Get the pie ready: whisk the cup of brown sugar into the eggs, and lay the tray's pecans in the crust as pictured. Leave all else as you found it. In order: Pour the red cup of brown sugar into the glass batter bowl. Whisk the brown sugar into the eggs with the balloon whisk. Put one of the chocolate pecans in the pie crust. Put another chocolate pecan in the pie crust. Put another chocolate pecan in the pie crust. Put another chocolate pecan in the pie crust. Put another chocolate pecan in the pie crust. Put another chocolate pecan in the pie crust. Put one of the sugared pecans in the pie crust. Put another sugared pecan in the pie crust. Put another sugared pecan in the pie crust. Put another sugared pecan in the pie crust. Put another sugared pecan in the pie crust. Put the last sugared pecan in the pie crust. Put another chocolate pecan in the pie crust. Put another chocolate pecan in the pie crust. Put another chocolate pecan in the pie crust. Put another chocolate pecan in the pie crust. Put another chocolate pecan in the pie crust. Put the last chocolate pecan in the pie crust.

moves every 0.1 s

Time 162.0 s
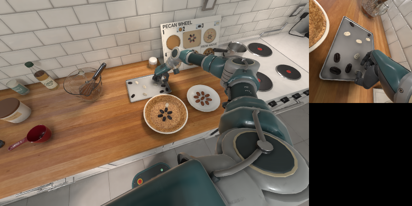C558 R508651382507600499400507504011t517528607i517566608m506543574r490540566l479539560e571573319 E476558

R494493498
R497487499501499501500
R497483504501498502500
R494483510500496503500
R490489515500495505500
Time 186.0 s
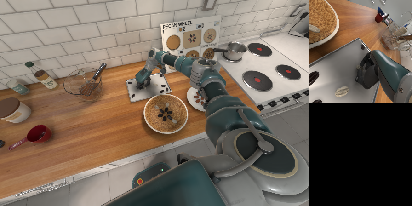C558 R480653370500600500418500443004t517533605i518561607m507544568r491540560l479540554e545579326 E476558

R501500498
R501494498m500501498r499501498l500501499
R501484498500501500500
R502472494500502500500t501503499i501496498m500501498l500501499
R504466487500504500500r500502499e527482500
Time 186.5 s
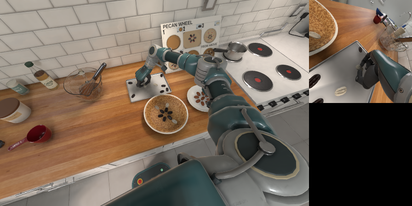C558 R481645369500600500416500445004t518533606i518560607m507545565r490541558l478541552e549576325 E476558

R511471473500509500500e544483494
R517480460500514500500e557485486
R523490448500517500500e562489478
R525495442500520500500e561488472
R526499438499521500500e558486467
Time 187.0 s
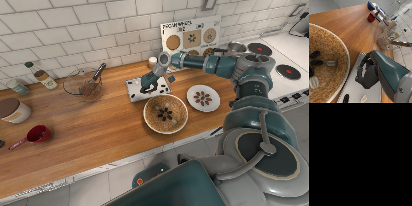C558 R491638347501600501404501471004t518533606i518560607m507545564r490542557l478541552e577568317 E476558

R525500437499521501500
R525500437499521501500
R526500437499521500500
R525503438499521500500
R524506441500520500500
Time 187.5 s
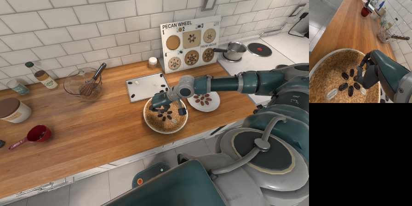C558 R505639316500600501400500508004t518533606i518560607m507545564r490542557l478541552e601560298 E476558

R518515454500516500500
R511525470499510500500
R504528485499505500500
R501524494
R499514498
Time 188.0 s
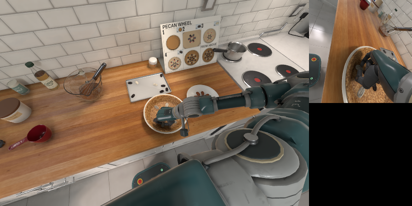C558 R509650305500600500402500521004t518533606i518560607m507545564r490542557l478541552e605561293 E476558

R499506498
hold
hold
R500500500t499503499
R500501501t500501500i500498500
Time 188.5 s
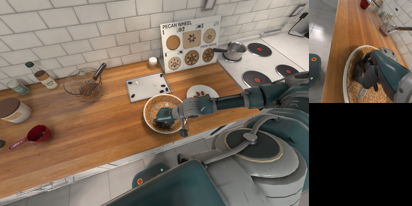C558 R509651305500600500402500521004t518533606i518560607m507545564r490542557l478541552e604562293 E476558

Rt500499500i500501500
hold
Rt500498500i500502500
R499498498t500497500i500503500
R499491498t500496500i499505500
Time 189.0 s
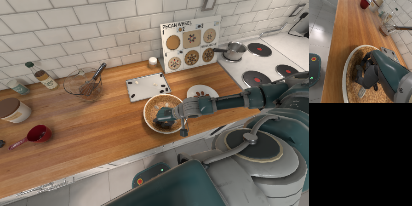C558 R509651305500600500402500521007t518531606i518562607m507545564r490542557l478541552e604562293 E476558

R498482500500501500500t500495500i499506500m500499504r500499504l500499503
R495474508500506500500t499497500m500500506
R489471518500512500500m499500506
R480478533500522500500m499500506r500500502l500500502
R472489546500530500500m500499504r500500502e479515526
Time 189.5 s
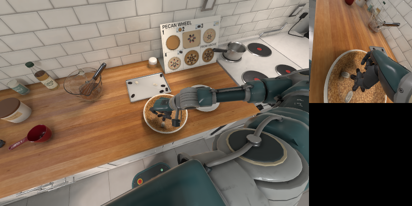C558 R503639316500600500410500543014t517527606i517568607m506544572r490541562l478540556e604561295 E476558

R469496555501534500500m500499503r500500502l500500502
R468498558501536500500r500500502
R468499556501537500500r500500502l500500502
R467500556501536500500r500500502
R467500556501536499500l501500501e448524531
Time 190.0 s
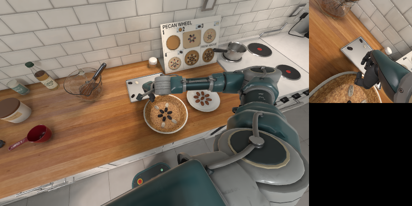C558 R487639345499600500452500588014t517527606i517568607m506543574r490541565l478540558e584574311 E476558

R468499556501536499500r500499501e442520529
R468499556501537499500r500499501l501499501e438516526
R468500555501536500500e435514521
R470503550501533500500e435511516
R475508543501528499500e440509510
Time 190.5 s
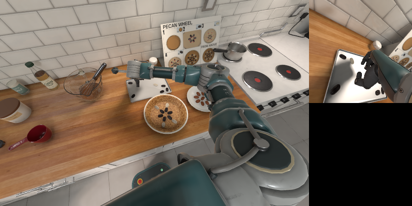C558 R473639370499600499507501600014t517527606i517568607m506543574r490540566l479539559e553582323 E476558

R483516528501519499500
R491520514501510499500
R498516504501504499500
hold
R500501499501500500500
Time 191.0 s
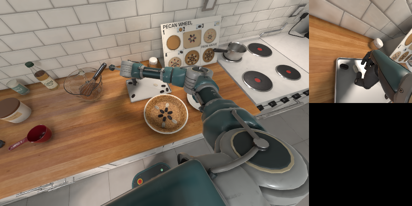C558 R469646378500600500526500597014t517527606i517568607m506543574r490540566l479539559e540585323 E476558

hold
R499501498
R497508500
R495516501
R496518500
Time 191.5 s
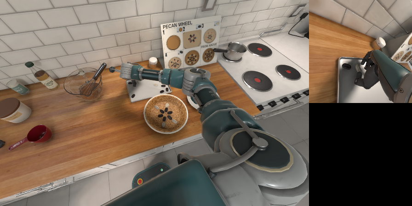C558 R467650379500600500526500597014t517527606i517568607m506543574r490540566l479539559e539587323 E476558

R498514499
R500507499
hold
Ri500500501
Rt500499501
